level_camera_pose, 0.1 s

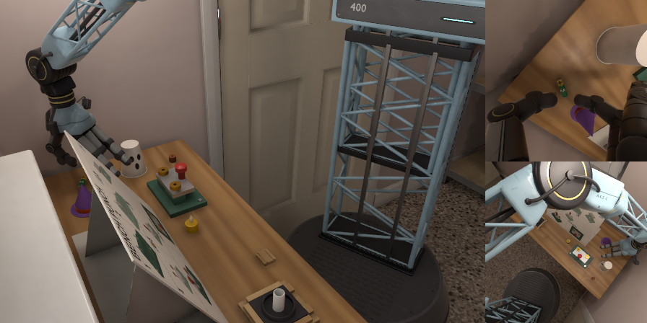R -427 613 959, 5 100 -3, 96 -6 -26, 27, tips 0 -27 158, 30 119 162, 0 23 160, -30 119 162. Base. Camera 1392, 0 53 85, 100 1 0
R393653490505600497596494474027t500500500i500500500m500500500r500500500 B500500500

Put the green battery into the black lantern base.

R391659490504600496596496473027i500506494r500506494
